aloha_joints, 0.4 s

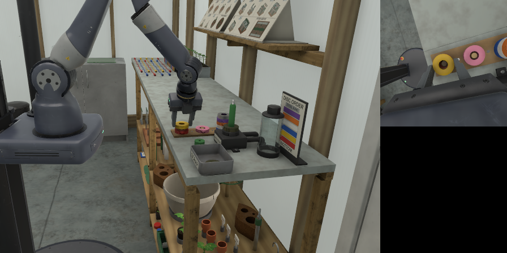R joints -4 40 98 29 49 62, 459 108 48, -7 37 -93, 98 19 0, 51. Torso joints 544. Base. Camera 414 -975 434, 6 94 -35, 100 -6 4
[-0.061, 0.703, 1.708, 0.514, 0.850, 1.076, 0.46, 0.544, 0.000, 0.000, 0.000]

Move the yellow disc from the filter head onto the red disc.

[-0.062, 0.727, 1.708, 0.525, 0.831, 1.060, 0.60, 0.544, 0.000, 0.000, 0.000]
